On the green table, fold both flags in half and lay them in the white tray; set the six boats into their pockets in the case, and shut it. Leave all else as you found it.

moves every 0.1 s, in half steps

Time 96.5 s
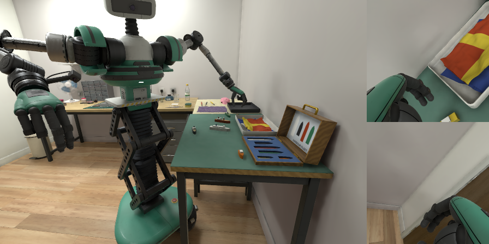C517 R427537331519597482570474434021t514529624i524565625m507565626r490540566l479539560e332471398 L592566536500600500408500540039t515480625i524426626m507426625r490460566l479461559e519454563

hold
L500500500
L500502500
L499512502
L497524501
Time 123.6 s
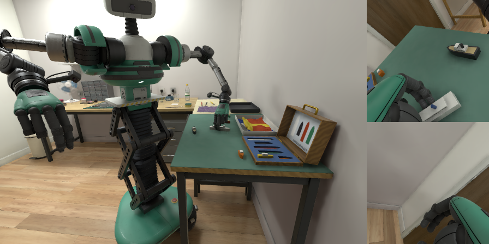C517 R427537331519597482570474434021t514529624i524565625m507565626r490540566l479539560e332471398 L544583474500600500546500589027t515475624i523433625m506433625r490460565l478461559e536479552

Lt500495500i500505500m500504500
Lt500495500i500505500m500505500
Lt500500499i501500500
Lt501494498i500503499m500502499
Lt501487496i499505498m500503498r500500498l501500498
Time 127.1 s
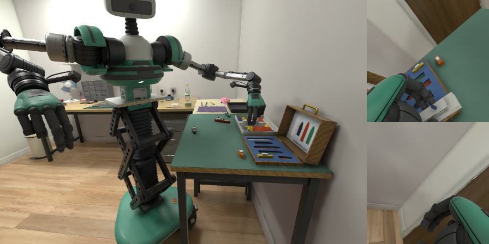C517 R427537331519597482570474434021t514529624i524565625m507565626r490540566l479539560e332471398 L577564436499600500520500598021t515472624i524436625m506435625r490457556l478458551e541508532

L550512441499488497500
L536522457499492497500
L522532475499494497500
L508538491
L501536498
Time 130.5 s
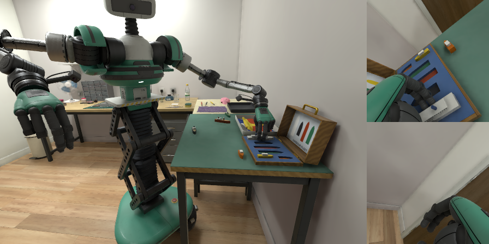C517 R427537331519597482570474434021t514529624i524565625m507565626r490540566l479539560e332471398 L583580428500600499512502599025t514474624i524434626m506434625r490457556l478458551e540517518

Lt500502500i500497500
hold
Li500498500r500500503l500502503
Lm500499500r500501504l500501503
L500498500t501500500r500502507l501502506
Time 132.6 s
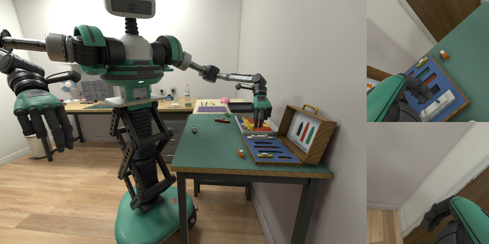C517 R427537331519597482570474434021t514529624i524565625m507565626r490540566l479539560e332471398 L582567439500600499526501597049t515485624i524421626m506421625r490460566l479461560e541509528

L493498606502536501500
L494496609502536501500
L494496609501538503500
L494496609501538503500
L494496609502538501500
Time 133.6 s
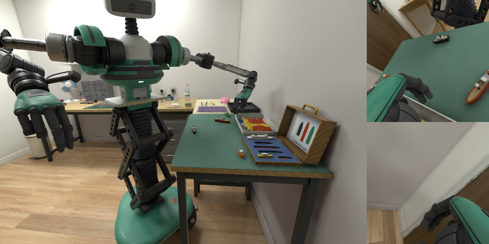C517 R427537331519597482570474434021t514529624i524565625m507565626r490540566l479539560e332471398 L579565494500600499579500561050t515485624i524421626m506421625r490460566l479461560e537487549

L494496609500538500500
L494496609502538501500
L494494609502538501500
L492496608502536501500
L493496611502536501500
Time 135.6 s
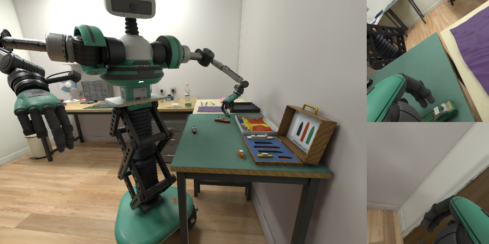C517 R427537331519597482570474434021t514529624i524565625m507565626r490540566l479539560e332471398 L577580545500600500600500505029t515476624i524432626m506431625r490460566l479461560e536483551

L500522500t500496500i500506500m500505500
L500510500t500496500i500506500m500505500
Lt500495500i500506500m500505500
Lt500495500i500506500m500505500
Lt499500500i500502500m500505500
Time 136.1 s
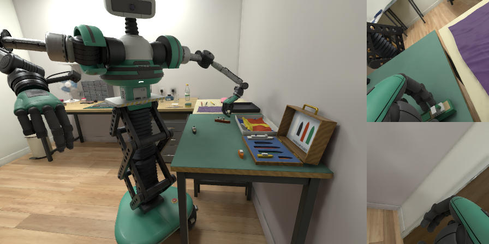C517 R427537331519597482570474434021t514529624i524565625m507565626r490540566l479539560e332471398 L577582545500600500600500505018t515472625i524439626m506438626r490460566l479461560e536486551

Lt500498500i499503499m500501500
Lt501492498i499505498m500502499r500500499l500500499
Lt502485496i499507498m500504498r500500497l500500497
L500498500t502481494i499509497m500506497l501500497
L500482500m500507497r500500497
L500464500i498510497r500500497l501499497
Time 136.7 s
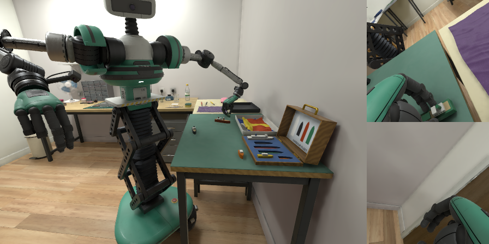C517 R427537331519597482570474434021t514529624i524565625m507565626r490540566l479539560e332471398 L577581545500600500600500505016t515470624i524440626m506439625r490460563l479461557e536485551

L502446496r500500497
L500440491500498500500r500500497
L500444474500494500500r500500497l500500498
L501454452499488502500
L502472425499480502500r500499497l500500498
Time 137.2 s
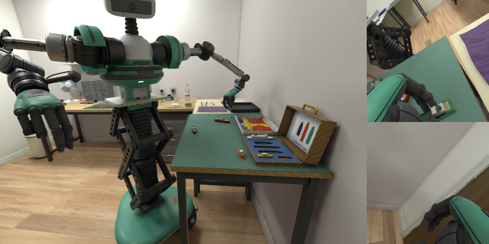C517 R427537331519597482570474434021t514529624i524565625m507565626r490540566l479539560e332471398 L577568540500600500600500509016t515470624i524440626m507439625r491460559l479460553e536472551

L502486405500474500500
L502496392500472500500
L501496387500470500500m499508497r499499499l500499499
L501498387497470501500
L501498387498470499500
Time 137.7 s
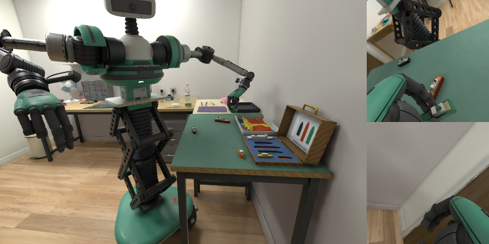C517 R427537331519597482570474434021t514529624i524565625m507565626r490540566l479539560e332471398 L577566513500600500594500533016t515470624i524440626m506439625r490459557l479459552e537480551

L502498385498470499500m500507497r500499499l500499499
L502498385500468500500
L504498386500468500500
L502498385498470499500
L502498385498470499500
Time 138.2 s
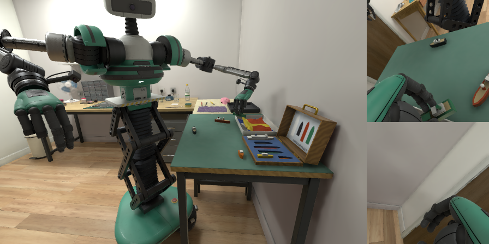C517 R427537331519597482570474434021t514529624i524565625m507565626r490540566l479539560e332471398 L578565484500600500582500557016t515470624i524440626m507439625r490458556l478458551e538497545

L501498387498470499500
L501498387500470500500
L501498387500470500500
L502500385500468500500
L504498386499468497500
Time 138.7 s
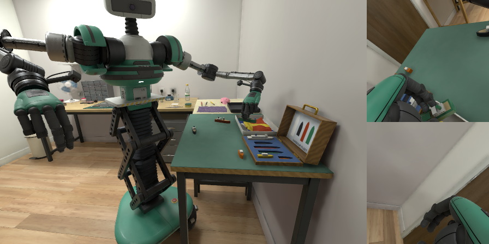C517 R427537331519597482570474434021t514529624i524565625m507565626r490540566l479539560e332471398 L578565457499600500566500575016t515470624i524440626m507439625r490458556l478458551e541509531

L503498388499470497500e509522439
L503498388499470497500e508518436
L501500387498470499500e506516431
L501500387500470500500
L503498388500470500500
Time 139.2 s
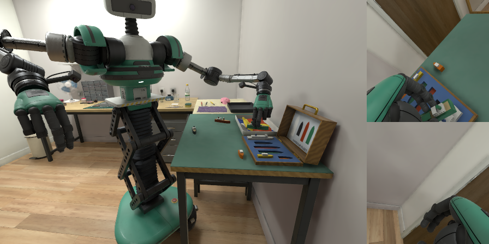C517 R427537331519597482570474434021t514529624i524565625m507565626r490540566l479539560e332471398 L578564425499600500541500591016t515470624i524440626m507439625r490458556l478458551e542514512

L502500390499470497500
L503504394499470497500
L501508402499474497500
L502520425501480498500
L501530448501484498500
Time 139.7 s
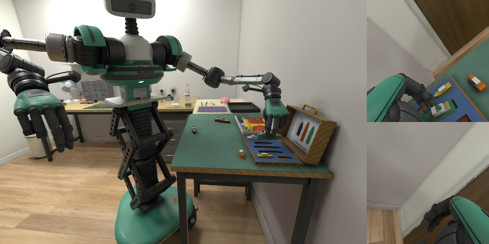C517 R427537331519597482570474434021t514529624i524565625m507565626r490540566l479539560e332471398 L579565399499600500518500598016t515470624i524440626m507439625r490458556l478458551e541514492

L502540475
L501542492
L500536500
L499526502
L501514503
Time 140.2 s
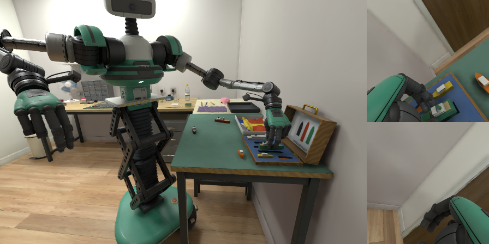C517 R427537331519597482570474434021t514529624i524565625m507565626r490540566l479539560e332471398 L579574395500600500514500599016t515470624i524440626m507439625r490458556l478458551e538516486

hold
hold
hold
L499498502500492496500
L499496502500486491500
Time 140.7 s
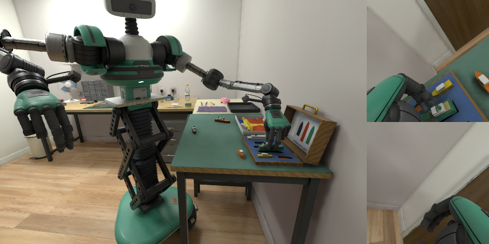C517 R427537331519597482570474434021t514529624i524565625m507565626r490540566l479539560e332471398 L579575395502600500511500599016t515470624i524440626m507439625r490458556l478458551e538517487

L497500501500490491500
L498504499499496493500t503483495r500499500
L498510499
L501508498
L498506499
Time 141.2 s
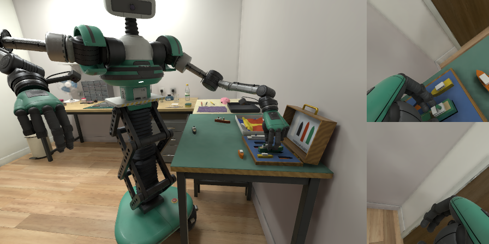C517 R427537331519597482570474434021t514529624i524565625m507565626r490540566l479539560e332471398 L579576395506600500508500600016t516470624i524440626m507439625r490457556l478458551e538518490

hold
L497502501499500502500
L499502502500500504500
L500502500501500507500
L501502498501500507500
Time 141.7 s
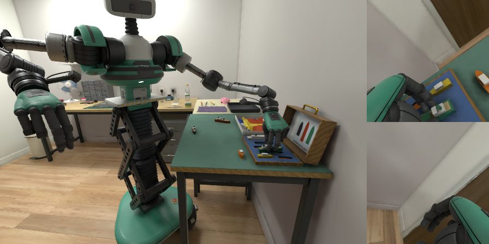C517 R427537331519597482570474434021t514529624i524565625m507565626r490540566l479539560e332471398 L579577395503600500508500600016t515470624i524440626m507439625r490457556l478458551e537518489

L501504498501500507500
L502508501
L499506502501500503500
L499502502499500502500
hold
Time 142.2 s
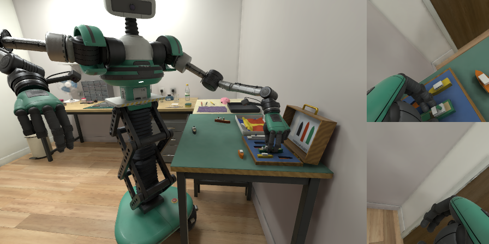C517 R427537331519597482570474434021t514529624i524565625m507565626r490540566l479539560e332471398 L579578395499600500508500600016t515470624i524440626m507439625r490457556l478458551e537518487

hold
Lt502487497i499507498m499506498
Lt501496499i500502499m500502499
Lt500501500i500499500m500499500
Lt500501500i500498500m500498500
Lt500501500i500498500m500498500
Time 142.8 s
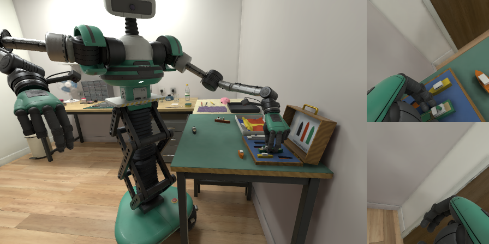C517 R427537331519597482570474434021t514529624i524565625m507565626r490540566l479539560e332471398 L579578395499600500508500600019t515472625i524439626m506438625r490457556l478458551e537518487

Lt500502500i500498500m500498500
L500500500t500503500i500494500m500496500r500502503l501502502
Lt500501500r500502506l500502505
Lr500502506l500501504
Lr500500503l500501503
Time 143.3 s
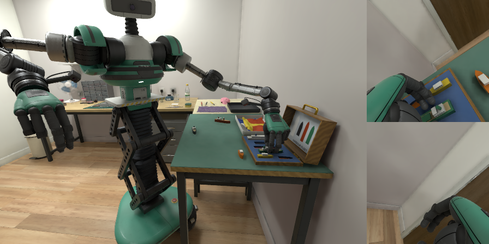C517 R427537331519597482570474434021t514529624i524565625m507565626r490540566l479539560e332471398 L579578395499600500508500600026t515474625i524433626m506434625r490460561l478460555e537518487

Li499500499r500500502l500500502
L500498500r500500502
L500496500r500501503l500500502
L500486500r500500502
L500476500r500500502l501500502
L500462500
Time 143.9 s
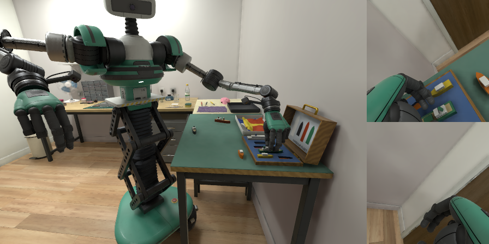C517 R427537331519597482570474434021t514529624i524565625m507565626r490540566l479539560e332471398 L579576395499600500508500600025t515474625i523433625m506433625r490460565l478461558e537517488

L502452501
L502452501l500500501
L500460500
L500476500
hold
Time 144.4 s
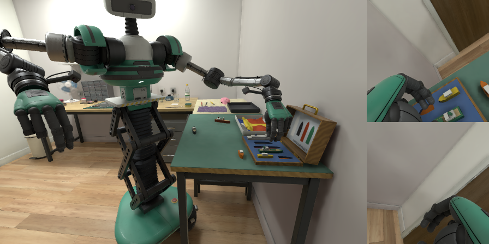C517 R427537331519597482570474434021t514529624i524565625m507565626r490540566l479539560e332471398 L579566395499600500508500600025t515474625i523433625m506433625r490460566l479461559e540515490

hold
hold
L494500524500502500500t500505500i500495500m500494500e507500529
L489498550500506500500t500511500i500489500m500489500e512504558
L486498577500510500500t500511500i500489500m500489500
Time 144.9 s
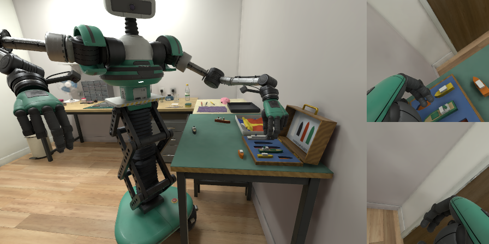C517 R427537331519597482570474434021t514529624i524565625m507565626r490540566l479539560e332471398 L577566401500600500510500599039t515480625i523426625m506426625r490460566l479461559e541515495

L482498590500512500500
L480496600500514500500
L478498604501514503500
L480498605501514503500
L480498605499514502500
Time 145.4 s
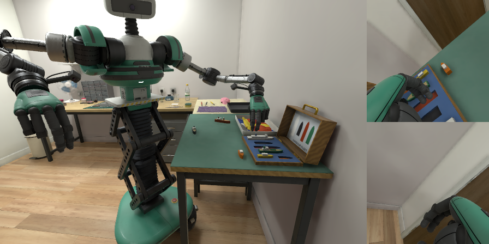C517 R427537331519597482570474434021t514529624i524565625m507565626r490540566l479539560e332471398 L572565427500600500522500598049t515485625i523421625m506421625r490460566l479461559e541514521

L479496607500516500500
L479496607502516501500
L480496605501514503500
L480498605499514502500
L479498607499514502500
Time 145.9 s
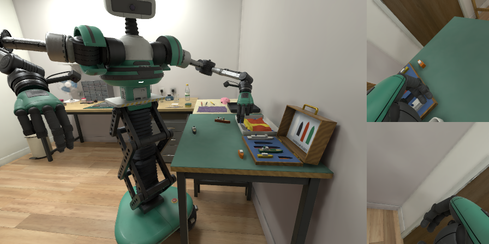C517 R427537331519597482570474434021t514529624i524565625m507565626r490540566l479539560e332471398 L567565454500600500535500594049t515485625i523421625m506421625r490460566l479461559e538500544

L479496607500514500500
Re500498500 L480496605502516501500e498348523
L481496603502516501500e494366504
L483494604500512500500
L482496606500512500500
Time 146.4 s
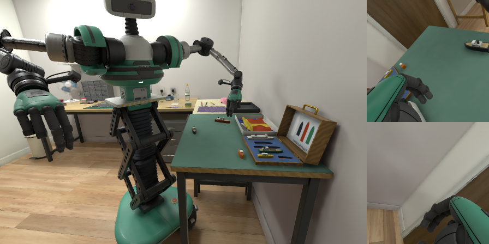C517 R427537331519597482570474434021t514529624i524565625m507565626r490540566l479539560e332471398 L562564481500600500546500589049t515485625i523421625m506421625r490460566l479461559e535466551

L481496608500514500500e464454528
L480498605499514502500e460478537
L481502594499514502500e463490534
L482508582502512501500e470498528
L488512558502508501500
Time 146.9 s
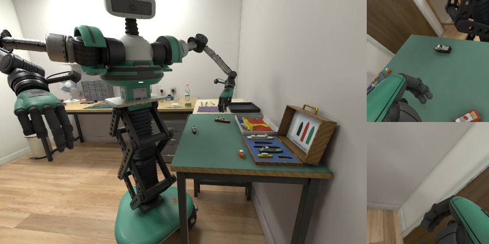C517 R427537331519597482570474434021t514529624i524565625m507565626r490540566l479539560e332471398 L557565505500600499556500583049t515485625i523421625m506421625r490460566l479461559e526459558

L493512536502506501500
L496510518
hold
hold
hold
L500514500t500496500i500502500m500503500
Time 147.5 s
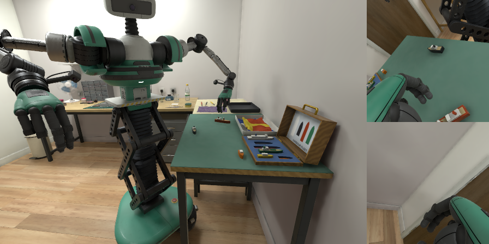C517 R427537331519597482570474434021t514529624i524565625m507565626r490540566l479539560e332471398 L557566508500600500557500582049t515485625i523421625m506421625r490460566l479461559e526459559

L499532502t500494500i500505500m500505500
L498548504t500494500m500505500
L500552504500502500500t500495500i500504500m500505500
L500550504t500495500i500504500m500505500
L498544504t500495500i500504500m500505500
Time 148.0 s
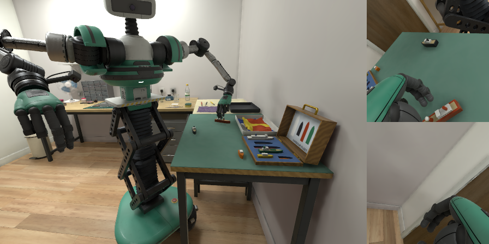C517 R427537331519597482570474434021t514529624i524565625m507565626r490540566l479539560e332471398 L557578509500600500558501582035t515478625i523427625m506428625r490460566l479461559e529467558

L499532502t500495500i500504500m500505500
L500522500t500495499i500504500m500505500
L500510500t500494499i500504500m500505500
Lt500495500i500504500m500505500
Li500504500m500505500
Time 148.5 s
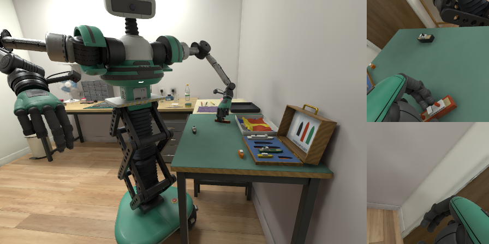C517 R427537331519597482570474434021t514529624i524565625m507565626r490540566l479539560e332471398 L556583509500600500558500582021t515470624i523433625m506436625r490460566l479461559e531470557

Lt500497500i500504500m500505500
Lt500502500i500504501m500500499
Li500504500m500499499
Li500505500
L500496500t500498500i500503500
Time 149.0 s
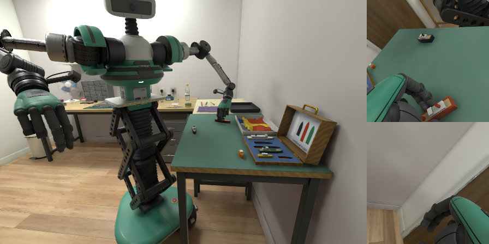C517 R427537331519597482570474434021t514529624i524565625m507565626r490540566l479539560e332471398 L556583509500600500558500582019t515472625i524439626m506437625r490460566l479461559e531470557

L500482500t501492498i500503499m500503499
L501464498t501485496i499505498m500506498r500500497l500500497
L502446496t502482495i499508497m499508498l501500497
L502438490500498500500t502485496m499507498
L508444473500496500500t502485496i498509497r500500497l501499498
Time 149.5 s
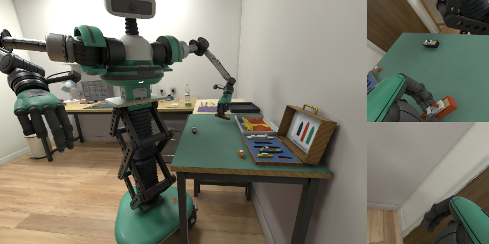C517 R427537331519597482570474434021t514529624i524565625m507565626r490540566l479539560e332471398 L557573508500600500558500582015t515468624i524439626m506438625r491460563l479461557e528464559

L513456451500494500500m500507497l500500498
L518472425499490502500r500500497l500500498
L523484403499486502500i499510497r500500497l500500498
L526494391500486500500
L527496388500486500500r499499497l500499498
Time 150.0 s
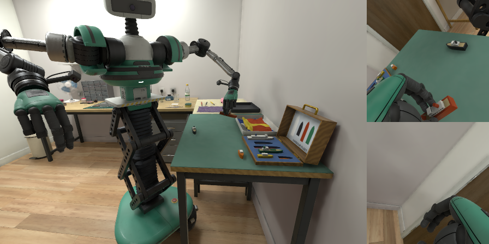C517 R427537331519597482570474434021t514529624i524565625m507565626r490540566l479539560e332471398 L561566489500600500550500587015t515469624i524439626m506439625r491460559l479460554e531468556

L526496387500484500500
L526496387498484499500
L526496387498484499500t502485495i498509497r500499499l500499498
L526496385498484499500
L526496387500484500500
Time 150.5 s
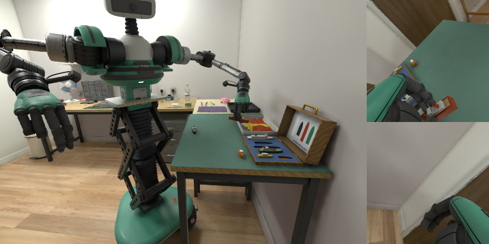C517 R427537331519597482570474434021t514529624i524565625m507565626r490540566l479539560e332471398 L568565459499600500538500593015t515469624i523439626m506439625r490459557l478459551e539488547

L527496388501486498500r500499499
L527496388499486497500
L526496385499484497500
L526498387500484500500
L526498387500486500500
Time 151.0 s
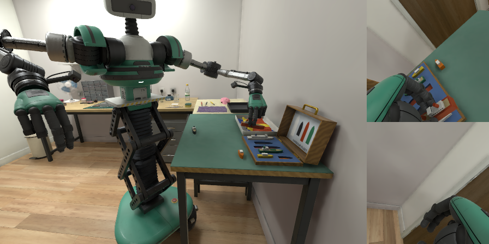C517 R427537331519597482570474434021t514529624i524565625m507565626r490540566l479539560e332471398 L575564430499600500525500597015t515469624i523439626m506439625r490458556l478458551e544505525

L525500393499486497500
L522504400499486497500
L517516422501490498500
L511528444501494498500
L508538471499496497500
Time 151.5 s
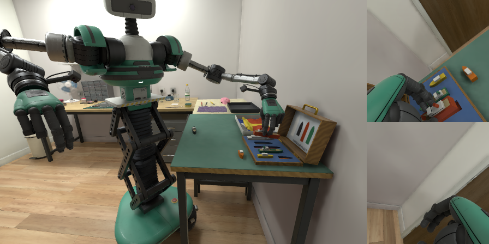C517 R427537331519597482570474434021t514529624i524565625m507565626r490540566l479539560e332471398 L580566408499600500515500599015t515469624i523439626m506439625r490458556l478458551e544511502

L505540489
L502534501
L499526502
hold
L500504500
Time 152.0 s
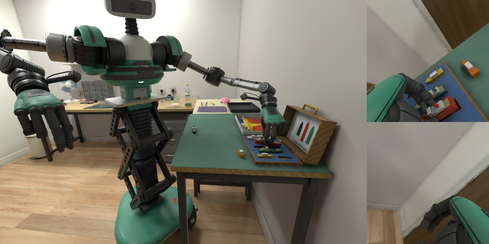C517 R427537331519597482570474434021t514529624i524565625m507565626r490540566l479539560e332471398 L580575406500600500514500599015t515469624i523439626m506439625r490458556l478458551e543513499

hold
hold
L498498504493498490500
L496498505488496482500e503500547
L493498506484494478500
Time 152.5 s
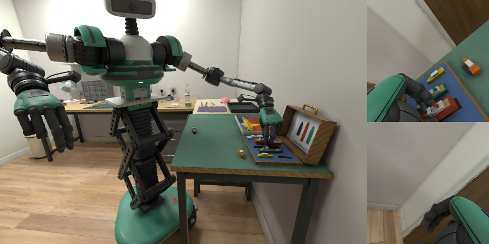C517 R427537331519597482570474434021t514529624i524565625m507565626r490540566l479539560e332471398 L580575406508599494512505599015t515469624i523439626m506439625r490458556l478458551e543514504

L494496504485494480500
L495502502490496487500
L498506499496498494500
L498510499499500497500
L498510499499500497500
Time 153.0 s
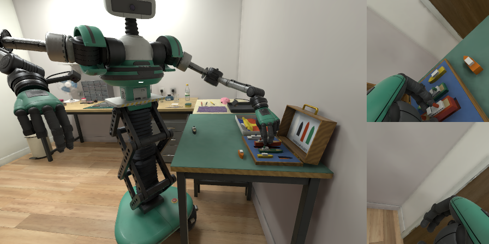C517 R427537331519597482570474434021t514529624i524565625m507565626r490540566l479539560e332471398 L580576406517598488510510599015t515469624i523439626m506439625r490458556l478458551e543514510

L498508499
L500508500
L500506500
L498504499
L497502501
